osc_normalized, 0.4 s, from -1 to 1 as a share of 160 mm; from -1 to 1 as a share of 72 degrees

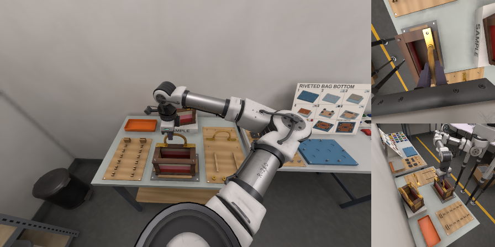R 635 86 202, 1 0 -100, 100 1 1, 11. Base. Camera 252 3 659, 72 3 -70, 4 -100 0

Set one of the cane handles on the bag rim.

[0.000, 0.000, -0.023, 0.000, 0.000, 0.000, 1.00, 0.000, 0.000, 0.000]
